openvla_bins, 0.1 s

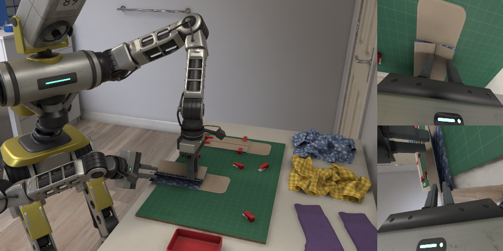R -114 149 1168, 70 19 69, -16 98 -10, 13. L 12 145 1152, 0 92 39, -32 37 -87, 33. Base. Camera 638, 0 -92 -39

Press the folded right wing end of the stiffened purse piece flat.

122 125 122 128 128 128 31 128 131 129 128 128 128 75 128 128 128
